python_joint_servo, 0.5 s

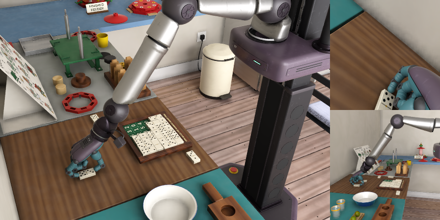R joints -2 82 1 62 59 -3 -57, 729 40 3, 0 0 -100, 100 0 0, 30, tips 15 15 107, 16 78 108, 6 44 74, -10 40 66, -22 39 60. Torso joints 811. Base. Camera 910 896 869, -38 -72 -58, -89 45 3
arm.servo_j([-0.033, 1.434, 0.019, 1.079, 1.023, -0.044, -1.003])
arm.gripper.move(0.030)
arm.move_thumb(0.015, 0.015, 0.107)
arm.move_index(0.016, 0.078, 0.108)
arm.move_middle(0.006, 0.044, 0.074)
arm.move_ring(-0.010, 0.040, 0.066)
arm.move_little(-0.022, 0.039, 0.060)
torso.move(0.811)
base.move(0.000, 0.000, 0.000)

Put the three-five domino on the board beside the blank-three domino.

arm.servo_j([-0.036, 1.438, 0.013, 1.073, 1.026, -0.039, -1.002])
arm.gripper.move(0.014)
arm.move_thumb(0.016, 0.020, 0.107)
arm.move_index(0.016, 0.074, 0.107)
arm.move_middle(0.006, 0.044, 0.071)
arm.move_ring(-0.010, 0.040, 0.063)
arm.move_little(-0.021, 0.040, 0.058)
